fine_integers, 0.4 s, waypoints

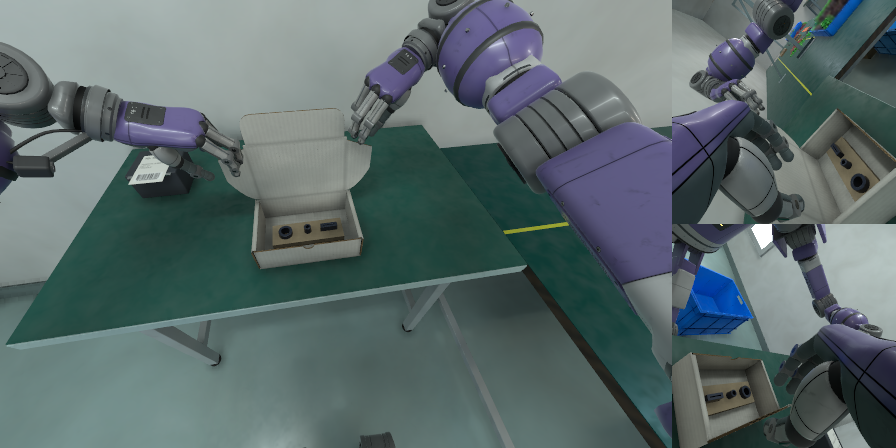R 589 -136 215, 7 42 -91, -67 69 27, 35, tips 15 22 124, 24 72 125, 6 72 125, -10 41 66. L 534 130 199, 26 -31 -91, 8 95 -30, 35, tips 15 -22 124, 24 -72 125, 6 -72 125, -10 -40 66. Base. Camera 176 -12 458, 63 -10 -77, -16 -99 0
58916,-13596,21453,-10167,26882,5548,3495,1531,2193,12425,2403,7182,12533,617,7193,12549,-990,4051,6555,53361,12952,19915,605,28333,-4522,3505,1486,-2200,12424,2378,-7229,12510,617,-7182,12506,-992,-4044,6582,0,0,0

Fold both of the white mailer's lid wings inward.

58907,-13614,21443,-10148,26897,5542,3645,1538,2181,12426,2400,7186,12531,621,7251,12539,-991,4070,6478,57726,13865,21682,7649,27593,-5198,3512,1495,-2180,12445,2390,-7251,12497,615,-7235,12484,-990,-4044,6592,3,-18,-1
